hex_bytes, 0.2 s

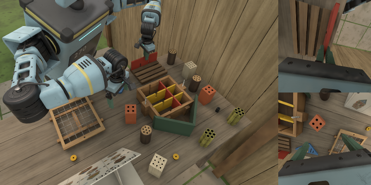R -75 652 508, 0 100 0, -48 0 -88, 110. L 64 769 923, 1 100 0, -52 1 85, 7. Base. Camera 1651, 2 77 63, 100 -2 0

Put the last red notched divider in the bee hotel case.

8008008008008008000007FF8007AD800800800FF8800800800
